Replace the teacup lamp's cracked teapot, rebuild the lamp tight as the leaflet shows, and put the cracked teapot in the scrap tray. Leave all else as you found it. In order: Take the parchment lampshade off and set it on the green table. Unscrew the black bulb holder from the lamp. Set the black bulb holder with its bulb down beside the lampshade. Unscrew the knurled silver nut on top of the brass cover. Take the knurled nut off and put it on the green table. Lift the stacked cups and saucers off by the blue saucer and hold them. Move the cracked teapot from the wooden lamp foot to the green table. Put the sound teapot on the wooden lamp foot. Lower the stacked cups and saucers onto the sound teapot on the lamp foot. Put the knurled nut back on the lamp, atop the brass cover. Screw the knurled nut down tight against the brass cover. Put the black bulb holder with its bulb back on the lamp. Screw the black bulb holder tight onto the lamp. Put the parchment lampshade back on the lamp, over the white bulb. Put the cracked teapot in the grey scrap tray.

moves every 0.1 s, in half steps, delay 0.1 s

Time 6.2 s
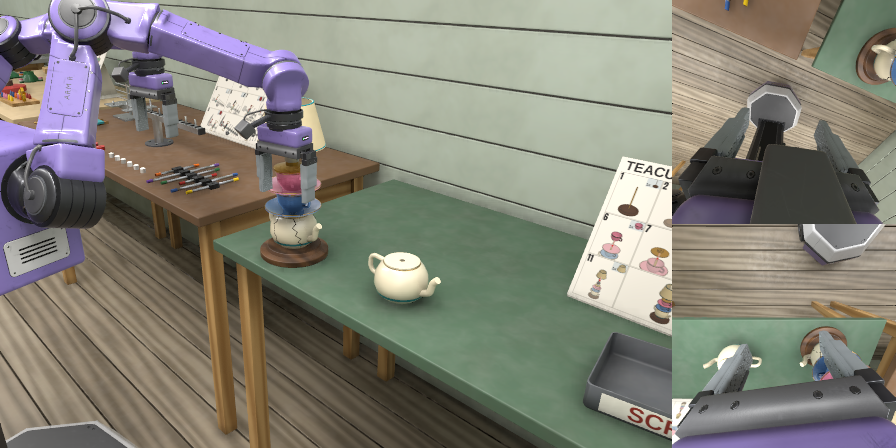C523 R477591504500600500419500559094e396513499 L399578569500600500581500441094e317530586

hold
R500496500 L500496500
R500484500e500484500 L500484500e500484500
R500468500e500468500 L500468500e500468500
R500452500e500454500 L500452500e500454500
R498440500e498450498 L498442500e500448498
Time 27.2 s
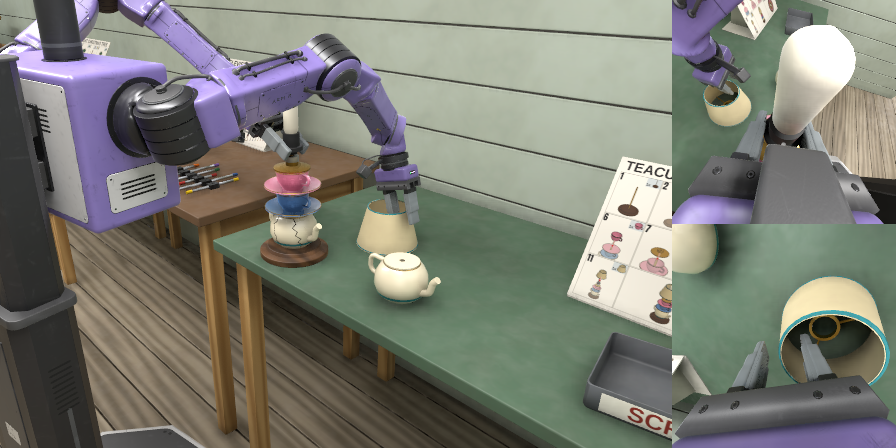C523 R541627555520596480434528570045e497532503 L480584548565557450438500421048e378500577

R485448508500502500500 L500500500500498500500
R477424509500506500500 L502500500500490500500
R463406506502518502500 L504500500500480500500
R446396498504532504500e485428474 L506500503500468500500
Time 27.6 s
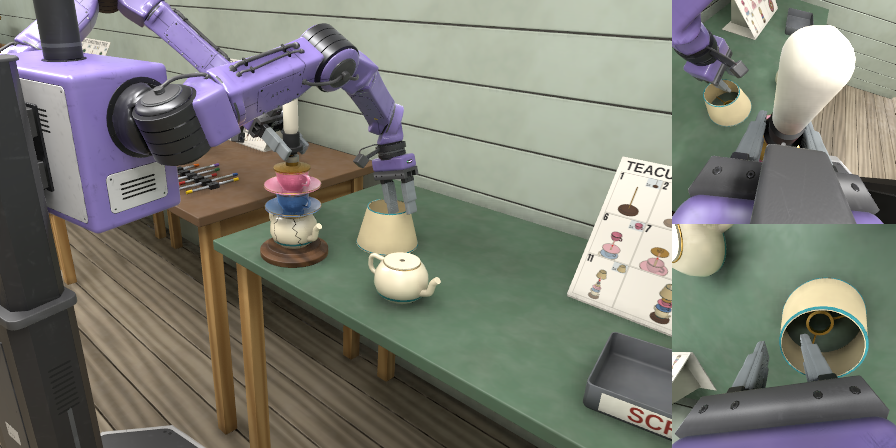C523 R538617557520596480436528571045e495523501 L480584549566557451440500420048e377500577

R435392488507544507500 L506500503500460500500
R429392484507550507500 L506502501500456500500
R429392484507552507500 L504504502500454502500e450630621
R427392485507552505500 L503502506500454502500
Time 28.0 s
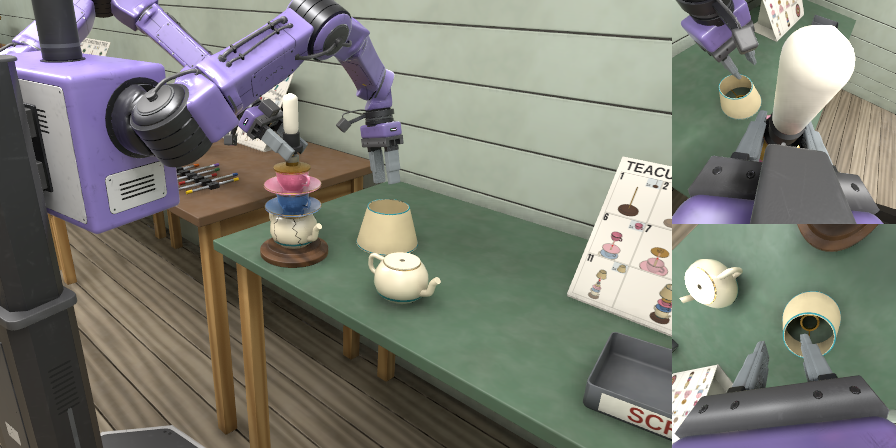C523 R525596555510597480459522589045e491508495 L480584549577558472465501406048e370511591

R429390486507550505500e465428456 L503502506498454500500
R427388483509550505500 L503502506498454498500
R427388483509552505500 L503500506498456498500
R427390487508552503500 L503500506498462498500
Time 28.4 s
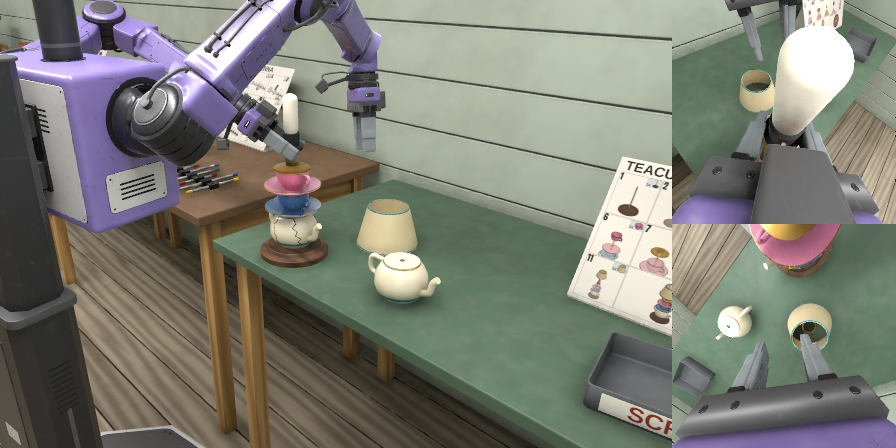C523 R514578553504599484485517597045e483495486 L480584550581558492489501401048e370523597

R427390489508552501500e445442457 L501500506498470498500e523508493
R425392489508552501500 L502500504498476498500
R419398490510558501500 L502500504498484500500
R412404492510564499500
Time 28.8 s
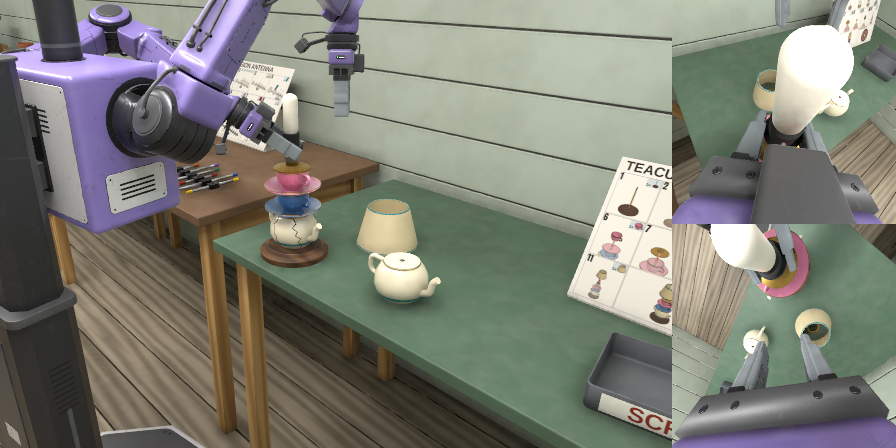C523 R501559550499599489517511598045e472484478 L480583551582557507508501400048e373523596

R402426496512572497500
R391458501513578495500e418464462
R403492505511570495500e456480467
R435520506506548497500e486492480
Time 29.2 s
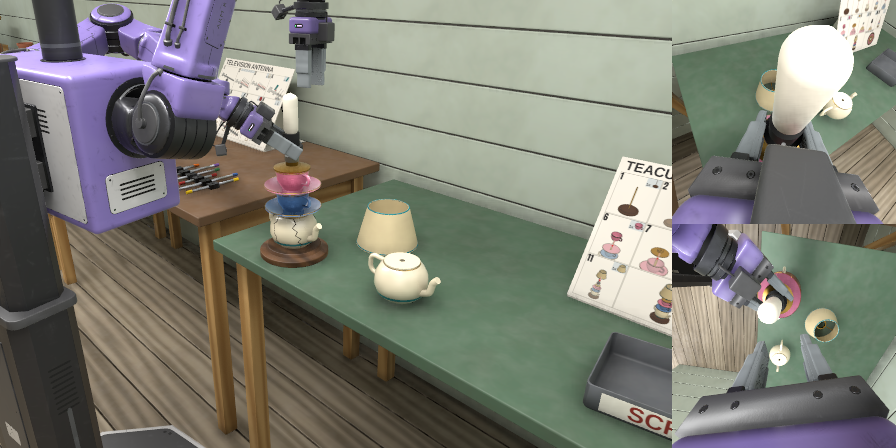C523 R480547550500600499562501579045e458478472 L480583551581557508510501400048e374523595

R467526504504524498500e501498492
R488520503
hold
hold
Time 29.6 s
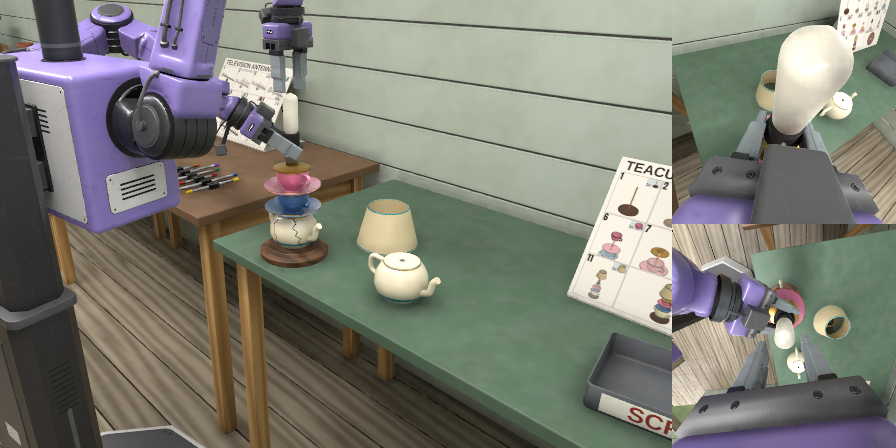C523 R476550550500600501570499572045e458477470 L480583551581557508510501400048e374523595

hold
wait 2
R502500502
hold
hold
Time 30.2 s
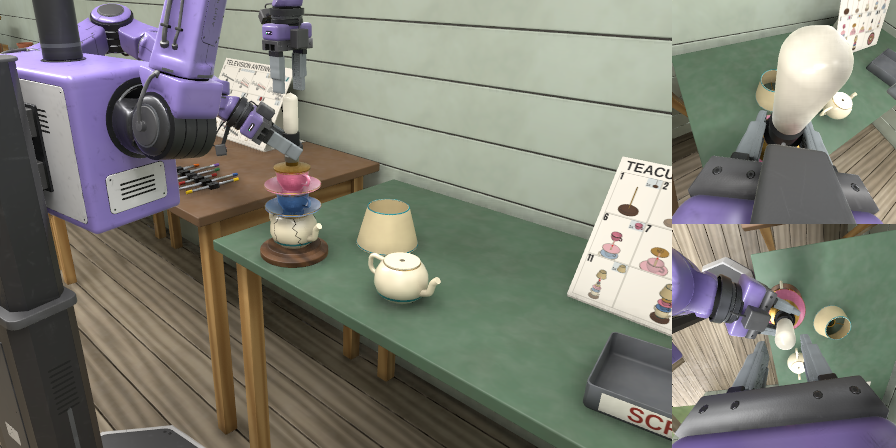C523 R476551551500600501570499572045e458477470 L480583551581557508510501400048e374523595

R500502502
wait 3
L502500502498500500518
hold
hold
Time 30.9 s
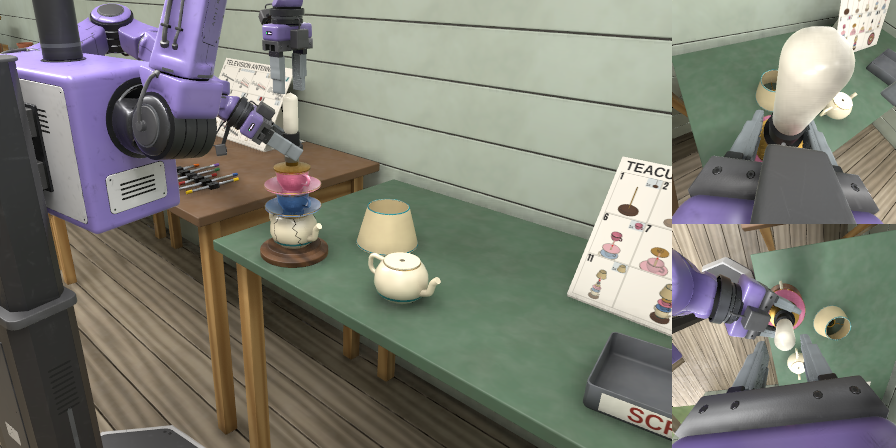C523 R476551551500600501570499572045e458477471 L481583552581557508510500400066e374523596

hold
R500508500 L492496497
R500522502 L480486496
R500542504 L458470495
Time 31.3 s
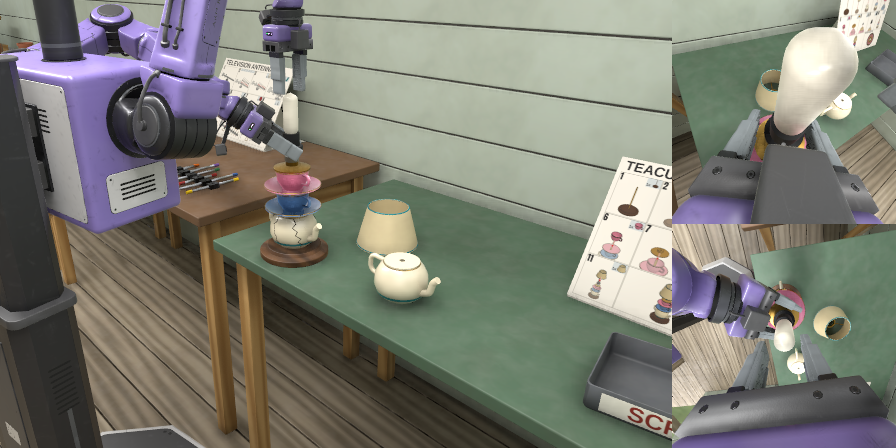C523 R476552551500600501570500572045e458477471 L479583551581557508510500400066e372523596

R500560504 L434454494
R498564502 L419444490e428462512
R498558500 L411438489e418462509
R498540500 L419444490e423468505
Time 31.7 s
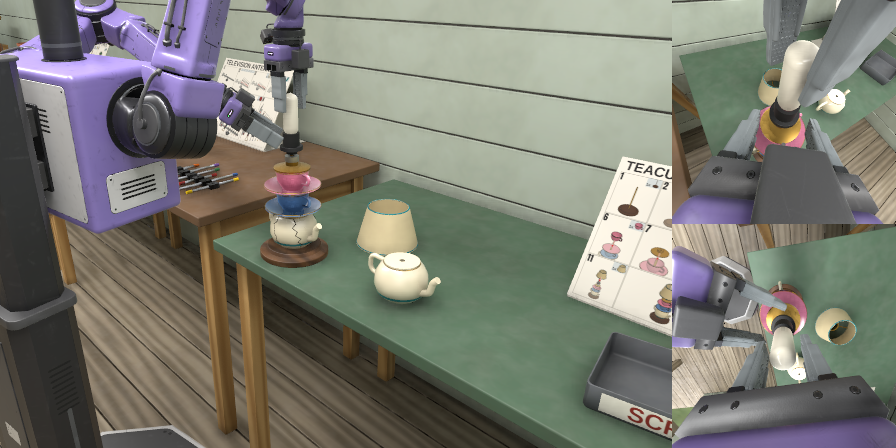C523 R476563552500600500570500572045e460478475 L466573550582557508510500400066e361516598

R500520500500500500500 L436456493e437474501
L460472495e460484499
L480486498e480494500
hold
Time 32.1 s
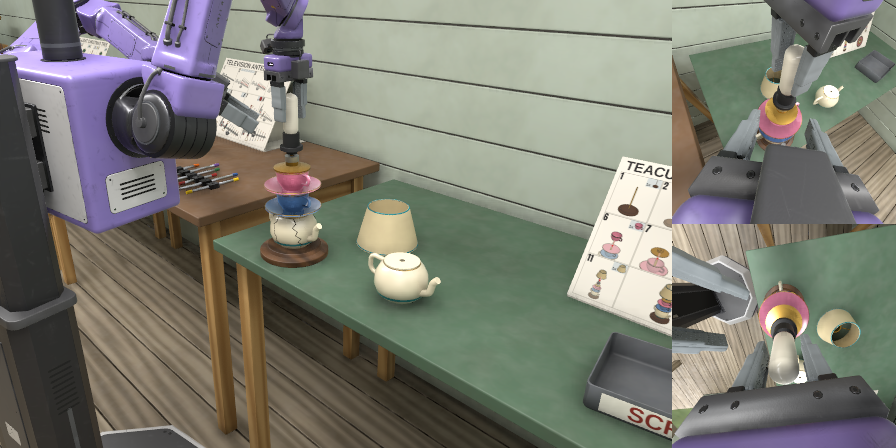C523 R476565552500600500570500572045e460479476 L457567549582557508510500400066e352513598

hold
R500500500
hold
hold
hold
R500500498
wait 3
R498500500500500500481 L500508502494498499500
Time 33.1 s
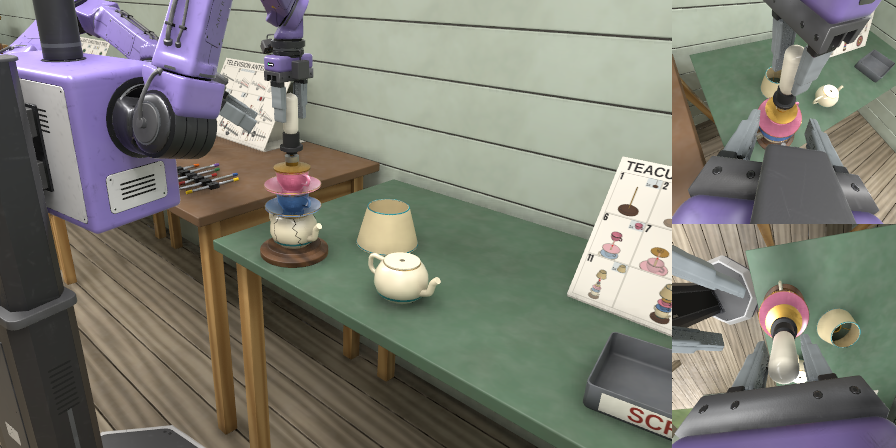C523 R476566551500600500570500572045e460479475 L457567549581557508510500400066e352513598

R498500500500492500500 L500516504488498501500
R500500500500452500500e533510490 L499530510475496503500
R500500500500404500500 L498540514467496504500
R500500500500370500500e581528479 L498548516459494505500
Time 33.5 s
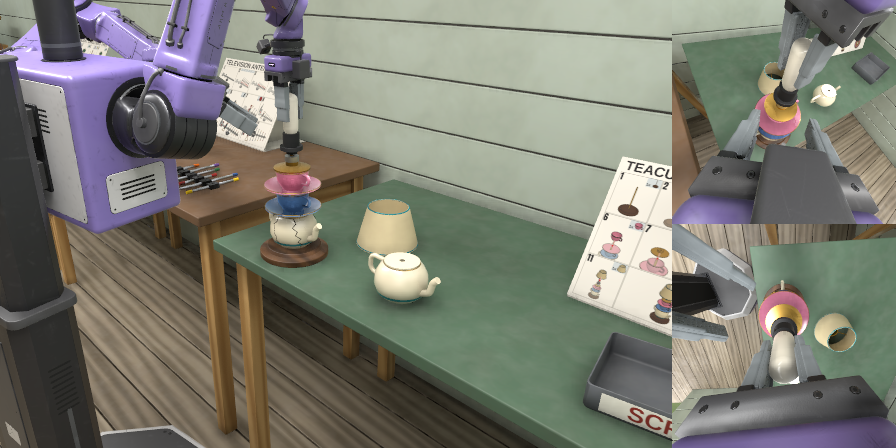C523 R476566551500600500549500587031e464480474 L457572551580559502512487402066e350519601

R500500500500358500500 L498550516457494505500
R500500502500358502500e584540486 L496552516455492505500
R500500502500358502500 L496552518457492505500
R500500502500358502500e576550491 L498552518457492505500
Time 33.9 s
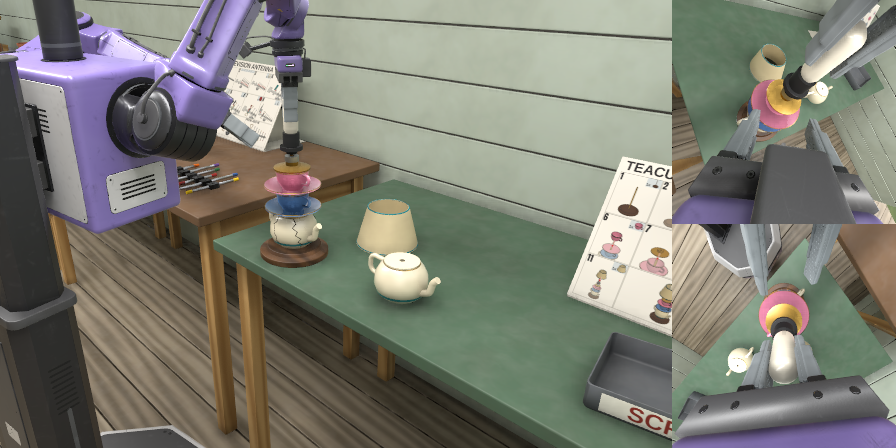C523 R476565551501600500453500588031e479486471 L457582554578561488518459411066e345530605

R500500502500356502500 L498550518457494505500
R500500502500356502500e565556498 L498552518455494505500
R500500504500358500500 L496550518455494503500
R500500504500358500500e554556504 L496550518455494503500
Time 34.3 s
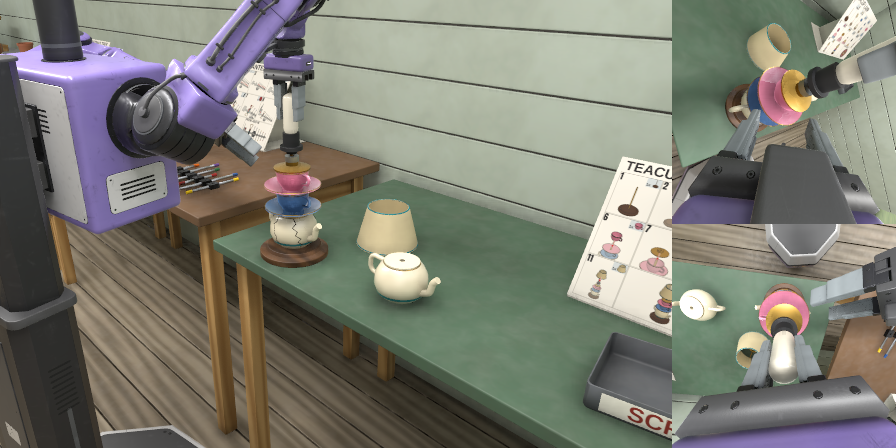C523 R476565551500600500404500529031e490496469 L456590556577559476522439424066e341539607

R498500504500358500500 L496548518455494505500
R498500504500356500500e543554507 L498548518457494505500e488532501
R498500504500356500500 L498548518457492505500
R498500504500356500500e535552510 L498548520457492505500
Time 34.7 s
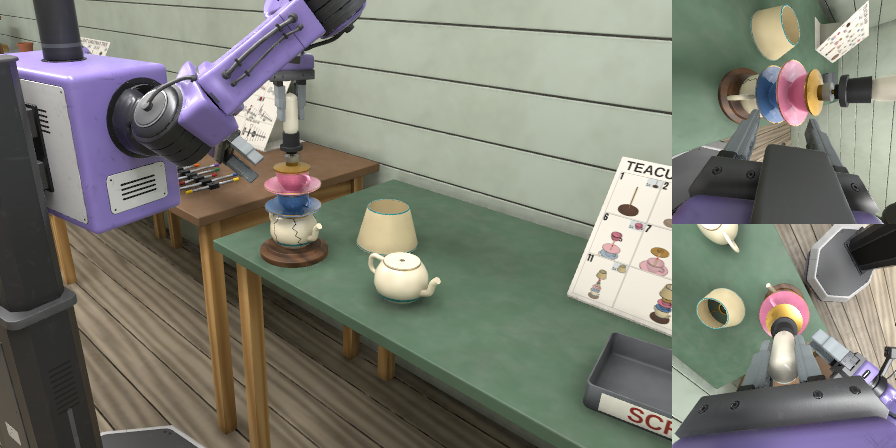C523 R477565551500600500418500443031e498505470 L456599559577553464527422444066e338546607

R498500504500358500500 L498548520455492505500
R496500504500358500500e527550511 L498546520457492505500
R496500504500358500500 L496544518459494503500
R496500504500356500500e523550513 L496534514468496502500
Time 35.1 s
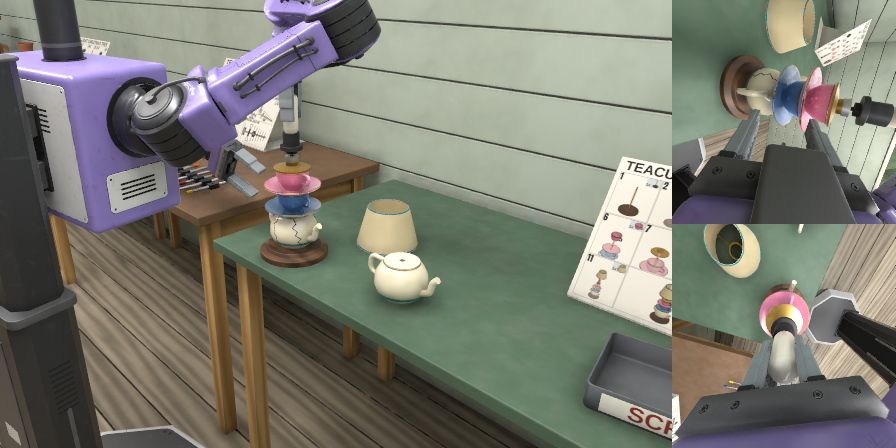C523 R477565551500600500493500400031e503514472 L456608562577545455533411468066e335560606

R496500502500356500500 L497524512476496501500
R496500502500356500500 L497514506486498500500
R496500502500356500500e516550514
R496500502500356500500
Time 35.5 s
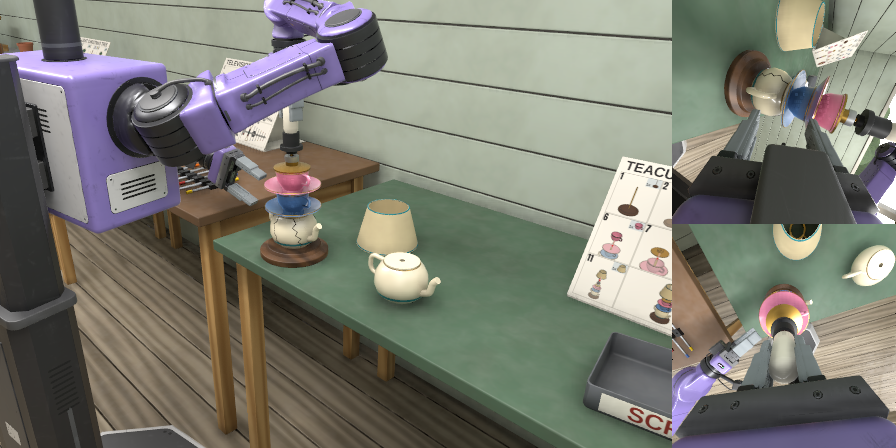C523 R477565551500600500574500432031e507522474 L456611564577540451534408479066e332568603

R496500502500356500500
R496500502500356500500e510548515
R498500500500356500500
R498500500500358500500
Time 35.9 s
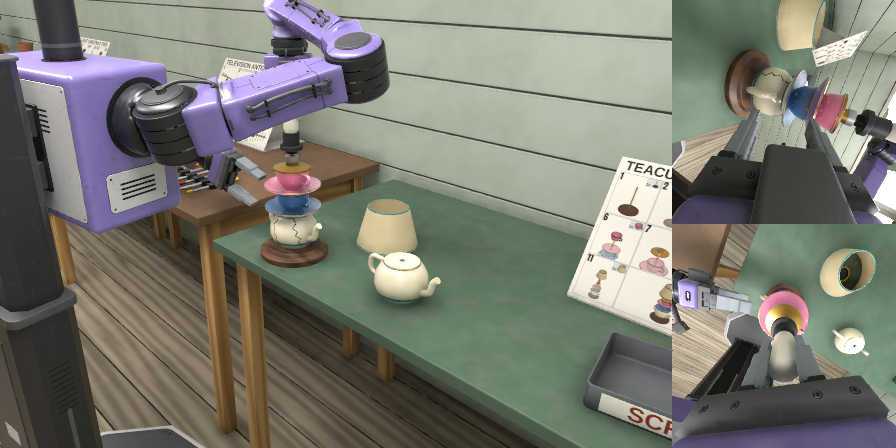C523 R476565551500600500599500516031e509530476 L456611564578540451534408479066e332568603

R498500500500366500500e504546519
R498500500500406500500
hold
hold
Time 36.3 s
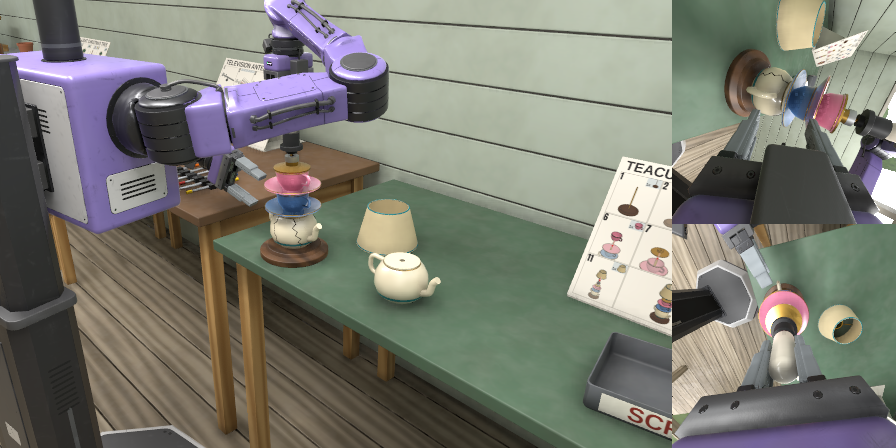C523 R476565551500600500571500571031e509536479 L456611564578540451534408479066e332568603

R500500502500498500500
hold
hold
R500500500500500500511
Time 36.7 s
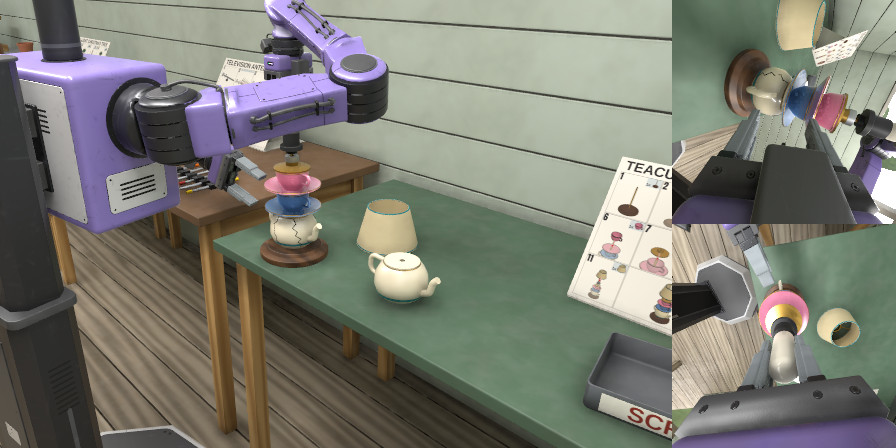C523 R476565551500600500570500571031e509537479 L455611564578540451534408479066e333568603

hold
hold
hold
R500500500500508500500
R498500500500550500500
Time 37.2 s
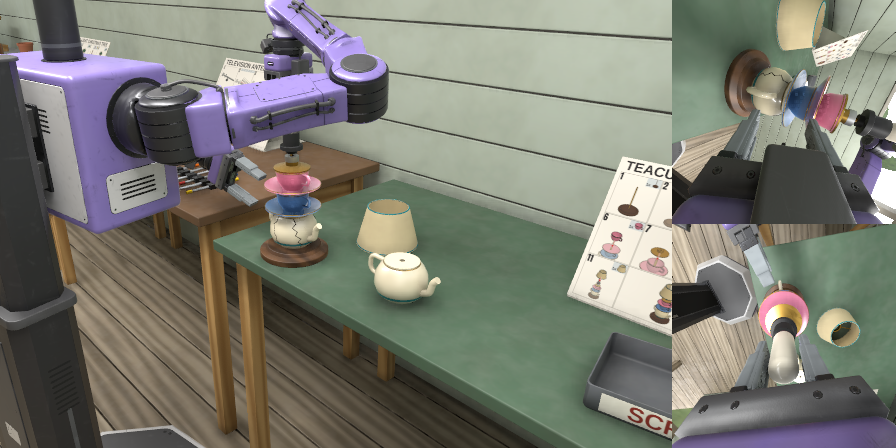C523 R476565551500600500570500571042e509536479 L456611564578540451534408479066e333568603

R500500500500596500500
R500498500502630500500e496458483
R500498500502640500500
R500498500500642500500e491456487
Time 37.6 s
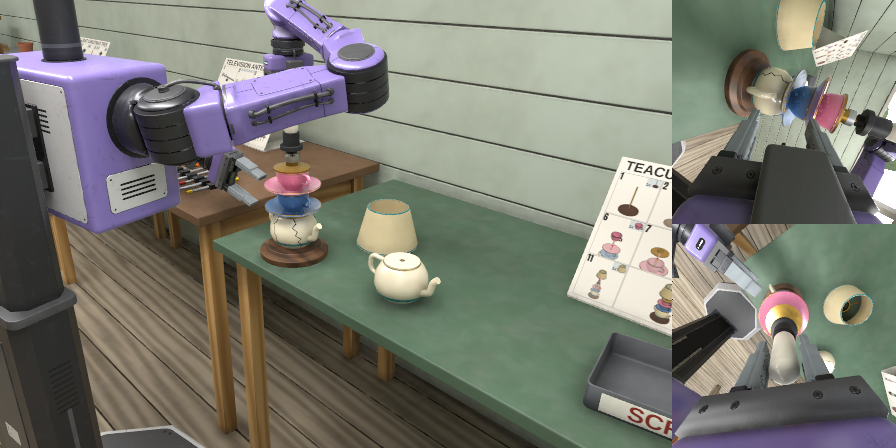C523 R476565551500600500598500520042e509530476 L455611564578540451533408479066e332568603

R500500500500644500500
R500500500500644500500e487454486
R500500500500644500500
R500498498500642500500e485458488
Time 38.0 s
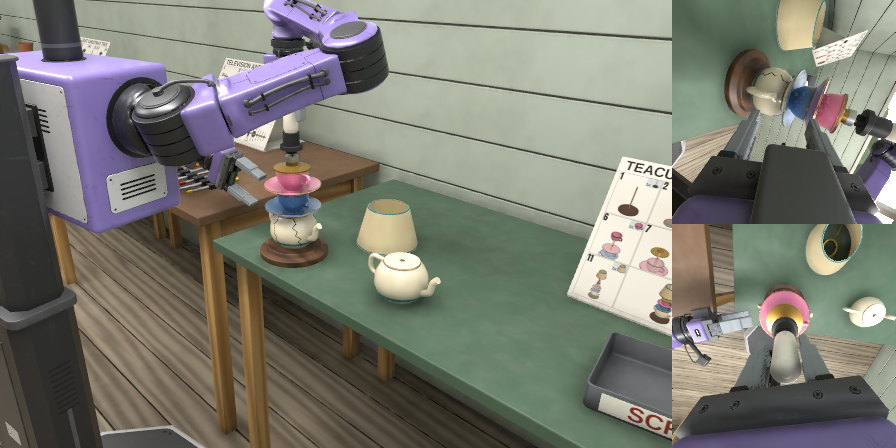C523 R476565551500600500576500436042e506521474 L456611564578540451533408479066e333568603

R500498500500642500500
R498498500500642500500
R500498500500642500500e479454491
R500498500500642500500
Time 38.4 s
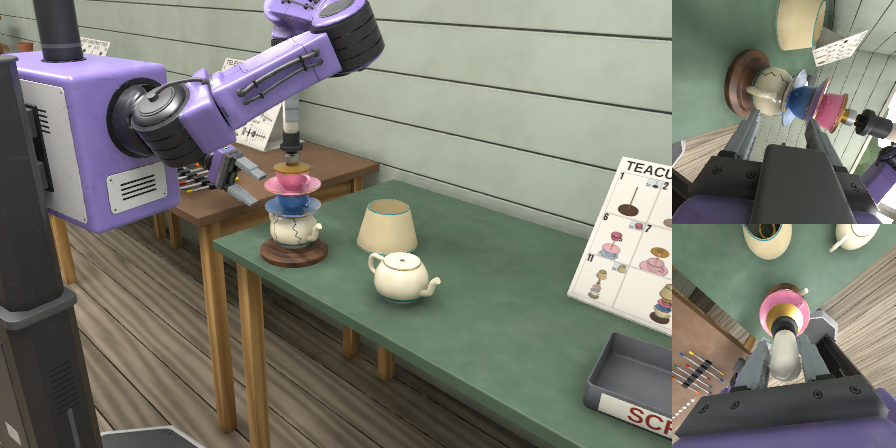C523 R476565551500600500498500400042e503512472 L456611564578540451534408479066e333568603

R500500500500644500500e475456493
R500500500500644500500
R500500500500644500500e468454494
R498498500500642500500
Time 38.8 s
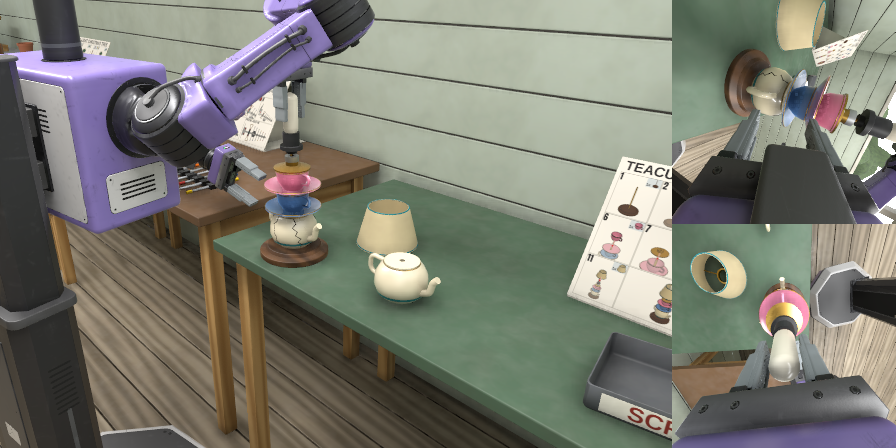C523 R476565551500600500420500440042e498504470 L456611564578540451534408479066e333568603

R500500498500642500500e460450497
R500498498500642500500
R500500500500642500500e450450500
R500498500500642500500
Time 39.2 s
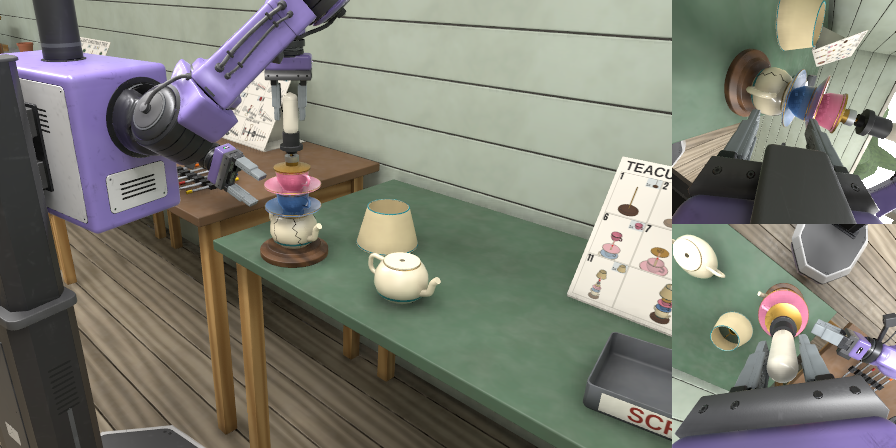C523 R476565551500600500403500525042e489494470 L456611564578540451533408479066e333568603

R500500500500644500500e441454505
R500498500500644500500
R500500500500642500500e432456510
R500498500500642500500
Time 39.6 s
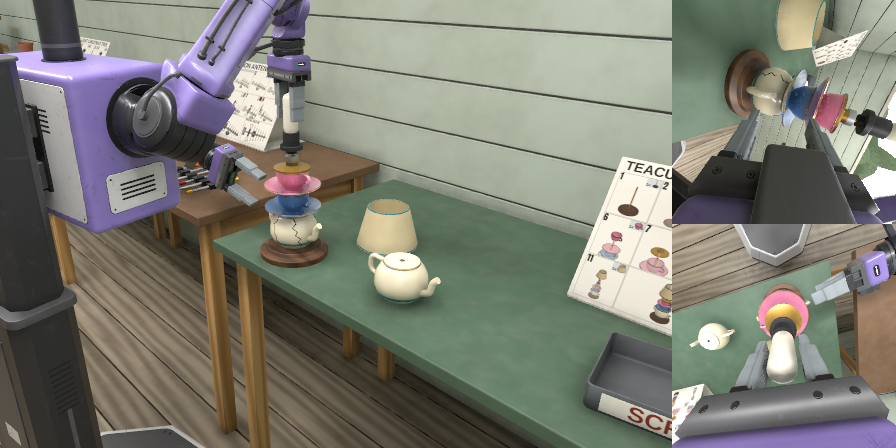C523 R476565551500600500459500591042e478486471 L456611564578540451534408479066e333568603

R500500500500642500500e424462515
R500498500500642500500
R500500500500634500500e423474519
R500498500500594498500
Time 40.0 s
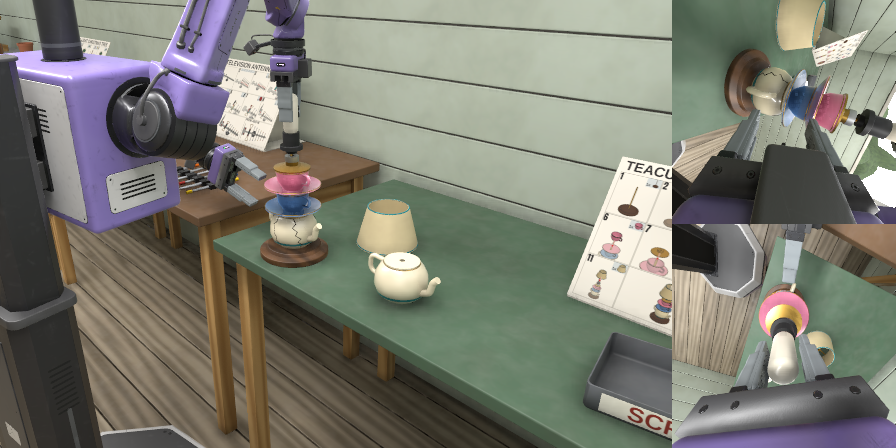C523 R476565551500600500545500589042e463479474 L456611564578540451533408479066e333568603

hold
hold
hold
hold
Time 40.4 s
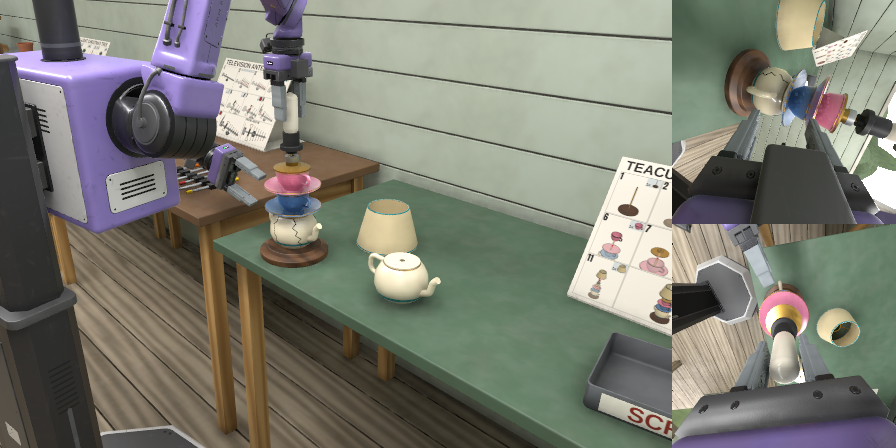C523 R476565551500600500570500571042e460478475 L456611564578540451534408479066e333568603

R500500500500500500485
hold
hold
hold
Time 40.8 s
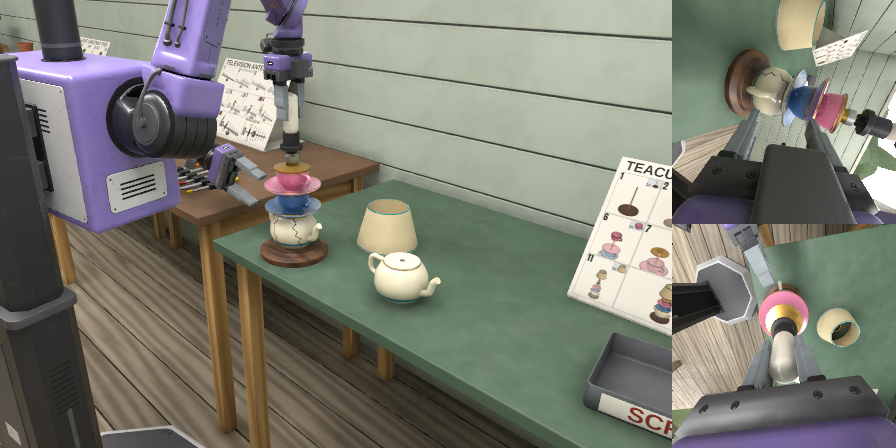C523 R476565551501600500570500571031e460478475 L455611564578540451533408479066e333568603

R500500500500492500500
R500500500500450500500e535510490
R500500500500402500500
R500500500500370502500
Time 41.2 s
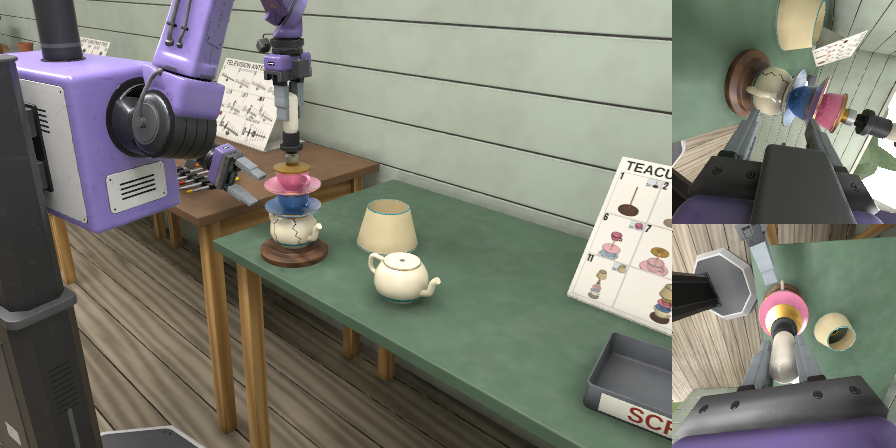C523 R476565551501600500549500587031e464480474 L455611564578540451533408479066e332568603

R500500500500358502500e585536482
R500500500500358502500
R500500502500358502500e584546488
R502500502500358502500
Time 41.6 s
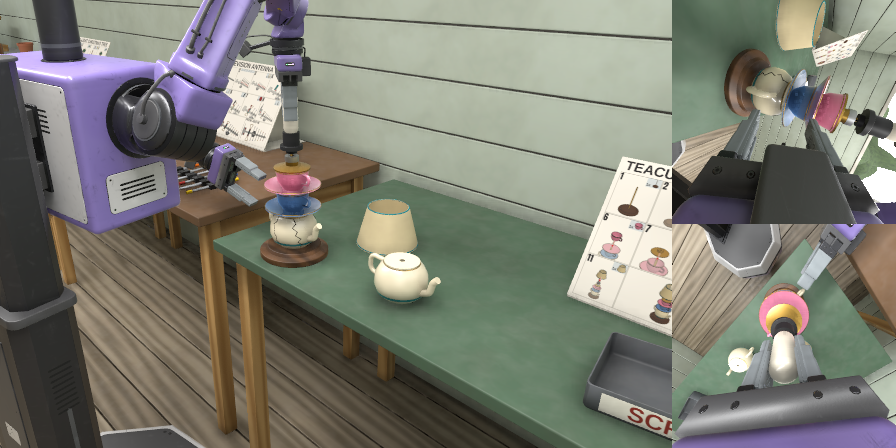C523 R476565551501600500463500593031e479486471 L456611564578540451534408479066e332568603

R500500502500356502500e571552494
R500500504500356500500 L500500502
R500500504500356500500e558556501
R500500504500358500500
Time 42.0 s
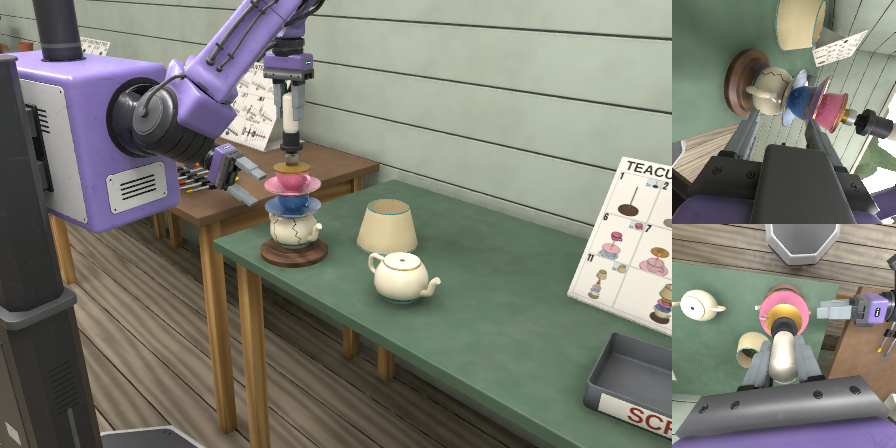C523 R476565551500600500404500529031e490495469 L456611564577540451534408479066e333568603

R500500504500358500500e550556506
R497500506500358500500
R497500506500356500500e539554509
R497500506500356500500
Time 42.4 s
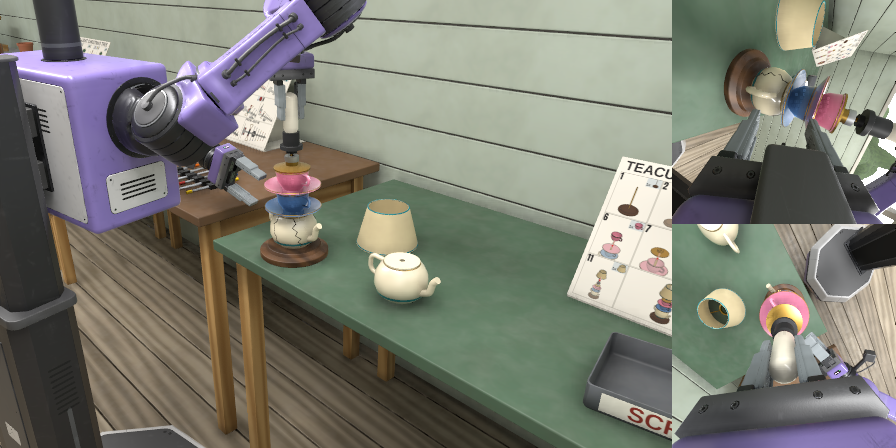C523 R477565551500600500418500443031e498505470 L456611564577540451534408479066e332568603

R496500504500356500500
R496500504500356500500e527550511
R496500504500356500500
R496500504500358500500e525552513
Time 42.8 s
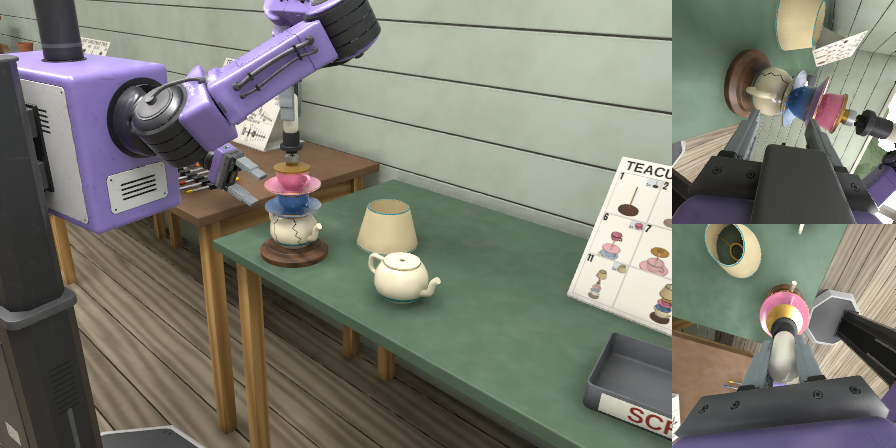C523 R477565551500600500493500400031e503513472 L456611564577540451534408479066e332568604

R494500503500358500500
R494500501500356500500
R494500501500356500500e517550512
R496500502500356500500
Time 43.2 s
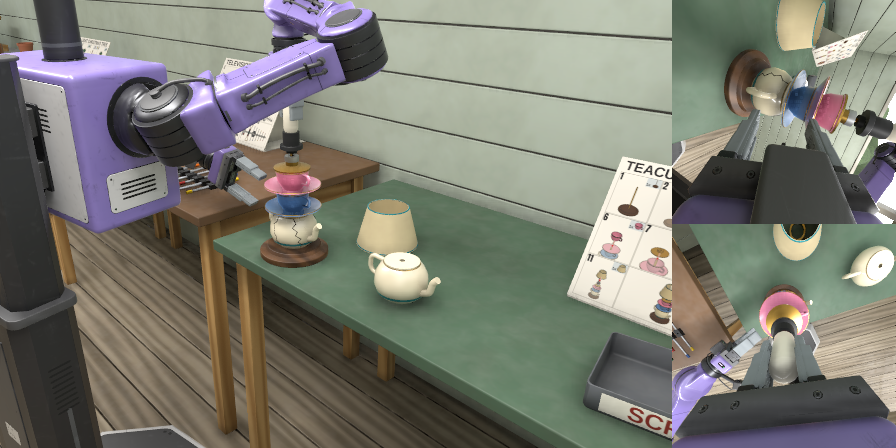C523 R477565551501600500574500432031e507522474 L456611564578540451534408479066e332568603

R496500500498356500500
R496500500500356500500e510548517
R496500500500356500500
R498500500498356500500
